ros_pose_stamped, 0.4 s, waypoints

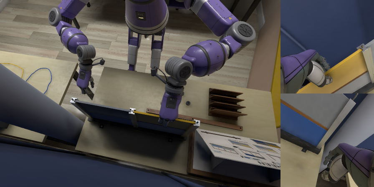R 441 -212 862, 0 0 -100, 98 -19 0, 19, tips 15 30 124, 24 64 125, 7 64 125, -9 40 66. L 571 213 1028, 6 1 -100, -100 -2 -6, 11, tips 15 -35 124, 24 -60 125, 7 -60 125, -10 -38 59. Base. Camera 762 183 1657, -40 -13 -91, -22 97 -4
right_pose: {position: {x: 0.4412, y: -0.2116, z: 0.8624}, orientation: {x: 0.771, y: 0.637, z: -0.002, w: 0.000}}
right_gripper: {position: 0.0191}
right_thumb: {thumb_x: 0.0147, thumb_y: 0.0299, thumb_z: 0.1242}
right_index: {index_x: 0.0239, index_y: 0.0641, index_z: 0.1249}
right_middle: {middle_x: 0.0067, middle_y: 0.0638, middle_z: 0.1249}
right_ring: {ring_x: -0.0095, ring_y: 0.0399, ring_z: 0.0658}
left_pose: {position: {x: 0.5706, y: 0.2129, z: 1.0285}, orientation: {x: -0.715, y: 0.699, z: -0.019, w: 0.023}}
left_gripper: {position: 0.0109}
left_thumb: {thumb_x: 0.0151, thumb_y: -0.0345, thumb_z: 0.1245}
left_index: {index_x: 0.0240, index_y: -0.0603, index_z: 0.1249}
left_middle: {middle_x: 0.0066, middle_y: -0.0605, middle_z: 0.1249}
left_ring: {ring_x: -0.0099, ring_y: -0.0377, ring_z: 0.0587}
base: {forward: 0.0000, left: 0.0000, turn_left: 0.000}

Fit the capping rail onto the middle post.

right_pose: {position: {x: 0.4412, y: -0.2115, z: 0.8627}, orientation: {x: 0.771, y: 0.637, z: -0.002, w: 0.000}}
right_gripper: {position: 0.0189}
right_thumb: {thumb_x: 0.0148, thumb_y: 0.0300, thumb_z: 0.1243}
right_index: {index_x: 0.0239, index_y: 0.0635, index_z: 0.1249}
right_ring: {ring_x: -0.0095, ring_y: 0.0395, ring_z: 0.0658}
left_pose: {position: {x: 0.5625, y: 0.2190, z: 1.0673}, orientation: {x: -0.717, y: 0.696, z: -0.020, w: 0.023}}
left_gripper: {position: 0.0193}
left_thumb: {thumb_x: 0.0152, thumb_y: -0.0302, thumb_z: 0.1245}
left_index: {index_x: 0.0239, index_y: -0.0644, index_z: 0.1249}
left_middle: {middle_x: 0.0066, middle_y: -0.0645, middle_z: 0.1249}
left_ring: {ring_x: -0.0099, ring_y: -0.0395, ring_z: 0.0659}
